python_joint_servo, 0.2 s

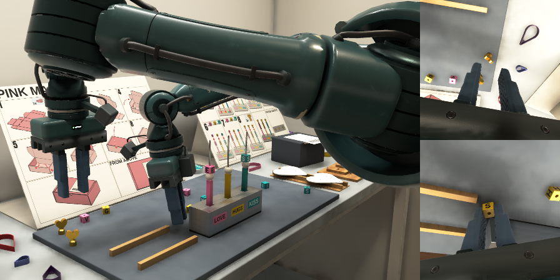R joints 95 -16 -116 49 -63 81 32, 467 101 39, -15 -9 -98, 47 -88 1, 13. L joints 107 42 -114 79 105 -80 30, 545 272 121, 1 -1 -100, 7 100 -1, 25. Torso joints 337. Base. Camera -101 686 370, 63 -75 -22, -76 -65 1
right.servo_j([1.652, -0.283, -2.028, 0.863, -1.094, 1.417, 0.559])
right.gripper.move(0.013)
left.servo_j([1.863, 0.728, -1.986, 1.381, 1.830, -1.392, 0.515])
left.gripper.move(0.025)
torso.move(0.337)
base.move(0.000, 0.000, 0.000)

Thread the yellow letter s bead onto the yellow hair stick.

right.servo_j([1.744, -0.249, -1.977, 0.912, -1.052, 1.475, 0.631])
right.gripper.move(0.009)
